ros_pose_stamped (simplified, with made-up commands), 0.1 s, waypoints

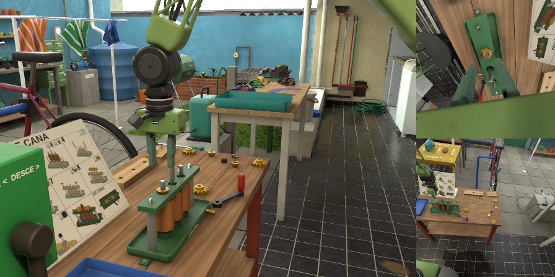R 735 160 205, 0 0 -100, 99 12 0, 39. Base. Camera 263 847 524, 43 -85 -29, -89 -45 0
pose: {position: {x: 0.7353, y: 0.1600, z: 0.2054}, orientation: {x: -0.662, y: -0.749, z: 0.001, w: 0.001}}
gripper: {position: 0.0391}
base: {forward: 0.0000, left: 0.0000, turn_left: 0.000}

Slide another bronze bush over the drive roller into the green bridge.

pose: {position: {x: 0.7353, y: 0.1600, z: 0.2054}, orientation: {x: -0.666, y: -0.746, z: 0.001, w: 0.001}}
base: {forward: -0.0008, left: 0.0014, turn_left: -0.004}
